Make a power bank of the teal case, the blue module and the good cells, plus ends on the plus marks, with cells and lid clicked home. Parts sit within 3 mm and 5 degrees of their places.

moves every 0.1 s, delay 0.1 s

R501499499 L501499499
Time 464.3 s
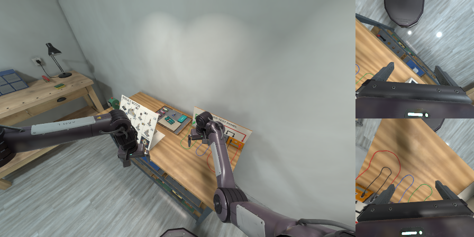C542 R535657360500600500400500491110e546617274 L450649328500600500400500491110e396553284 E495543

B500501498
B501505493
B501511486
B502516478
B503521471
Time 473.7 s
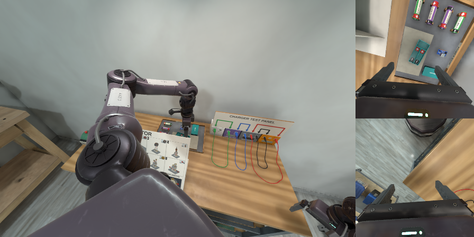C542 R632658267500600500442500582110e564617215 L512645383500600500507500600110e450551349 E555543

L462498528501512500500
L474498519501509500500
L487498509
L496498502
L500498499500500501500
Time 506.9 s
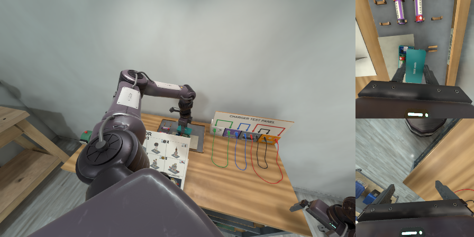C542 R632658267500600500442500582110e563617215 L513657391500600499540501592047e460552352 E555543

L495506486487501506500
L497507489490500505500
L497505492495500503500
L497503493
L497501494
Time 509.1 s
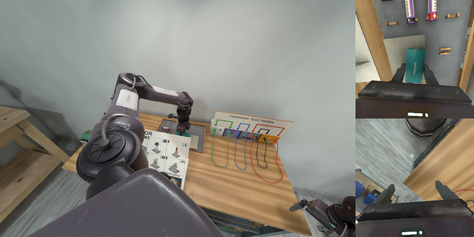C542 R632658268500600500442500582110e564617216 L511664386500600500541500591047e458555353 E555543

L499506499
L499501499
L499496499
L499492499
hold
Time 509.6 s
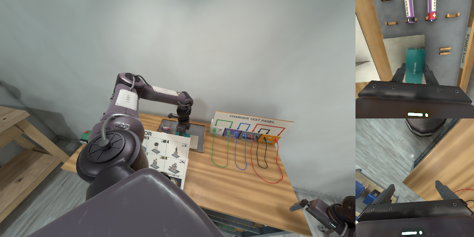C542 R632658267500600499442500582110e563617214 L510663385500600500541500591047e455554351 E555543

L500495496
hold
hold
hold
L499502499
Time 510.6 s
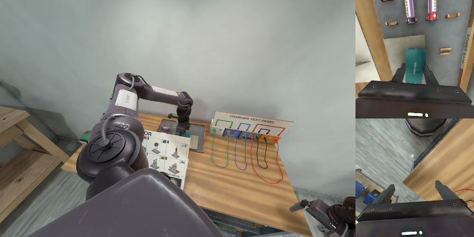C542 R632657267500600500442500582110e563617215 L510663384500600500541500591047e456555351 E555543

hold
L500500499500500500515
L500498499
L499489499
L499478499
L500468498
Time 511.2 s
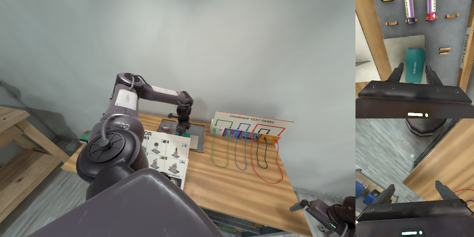C542 R632658267500600499442500582110e563617214 L510660385500600500541500591062e454554350 E555543

L500461497
L499459497
L499460499e495491498
L500468499e499491499
L500477499
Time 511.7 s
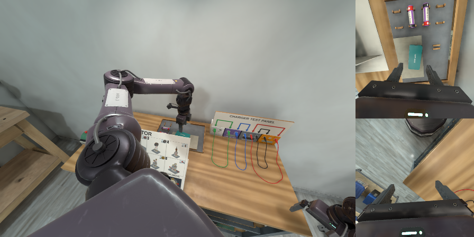C542 R632658267500600500442500582110e563617215 L510642384500600500541500591062e449550349 E555543

L500488498
L500495498
hold
hold
hold
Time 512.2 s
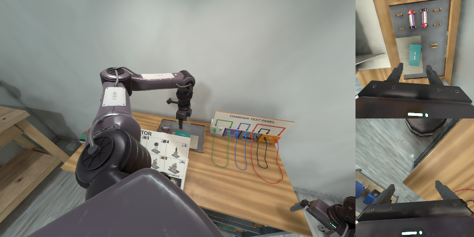C542 R632657267500600500442500582110e563617215 L510636384500600500541500591062e448549349 E555543

hold
hold
hold
hold
hold
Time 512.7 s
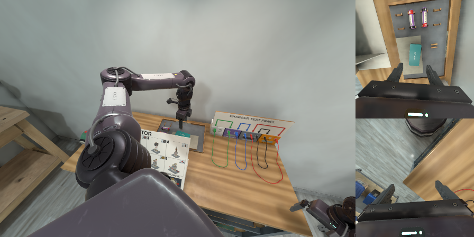C542 R632657267500600500442500582110e563617215 L510636384500600500541500591062e448549349 E555543

hold
hold
hold
hold
hold
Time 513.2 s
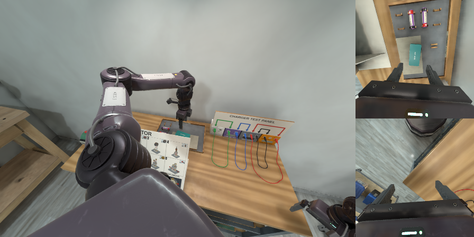C542 R632657267500600500442500582110e563617215 L510636384500600500541500591062e448549349 E555543

done
